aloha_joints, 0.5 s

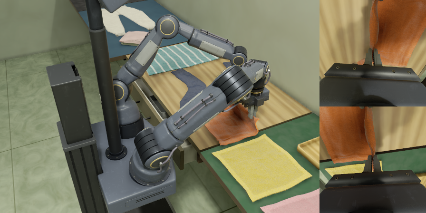R joints 1 42 26 81 -41 69 -50, 542 -112 221, 6 0 -100, 100 -3 6, 4. L joints -25 48 1 73 -22 66 -56, 543 10 218, 6 0 -100, -100 3 -6, 4. Torso joints 419. Base. Camera -197 -929 1032, 30 75 -59, 92 -39 -4
[-0.436, 0.845, 0.021, 1.272, -0.387, 1.155, -0.980, 0.03, 0.009, 0.737, 0.459, 1.419, -0.711, 1.209, -0.881, 0.03, 0.419, 0.000, 0.000, 0.000]

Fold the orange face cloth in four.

[-0.586, 0.595, -0.021, 1.774, -0.496, 0.868, -0.724, 0.01, -0.013, 0.457, 0.461, 1.924, -0.764, 0.939, -0.632, 0.00, 0.419, 0.000, 0.000, 0.000]
